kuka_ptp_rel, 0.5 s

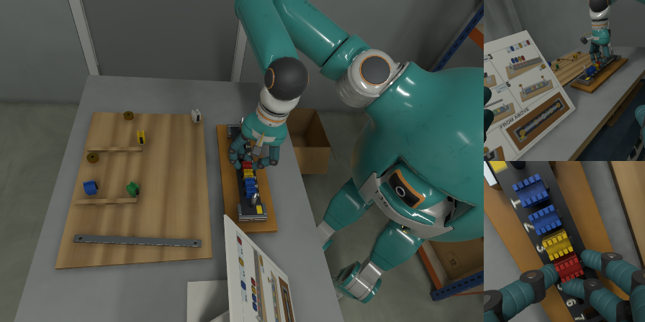R joints 89 109 -51 143 -78 84 -59, 343 -312 907, 8 -6 -99, 49 -87 9, 9, tips 0 -13 144, 12 23 148, -12 4 142. L joints 47 50 22 123 -63 77 -132, 419 159 1069, 15 -97 -20, -96 -9 -28, 126, tips 0 75 145, 12 -74 147, -12 -74 147. Torso joints 379. Base. Camera 716 -93 1439, -53 -34 -78, -68 72 15

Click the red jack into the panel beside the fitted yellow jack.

R: PTP_REL {A1 0.03, A2 0.01, A3 0.03, A4 0.08, A5 0.02, A6 0.02, A7 0.08}
R: GRIP(28.7)
R: SET_thumb({thumb_x 0.0, thumb_y -10.0, thumb_z 1.2})
R: SET_index({index_x 0.0, index_y 0.2, index_z -1.8})
R: SET_middle({middle_x 0.0, middle_y 15.1, middle_z 3.8})
L: PTP_REL {A1 -0.07, A2 -0.01, A3 0.09, A4 0.05, A5 0.04, A6 0.02, A7 0.00}
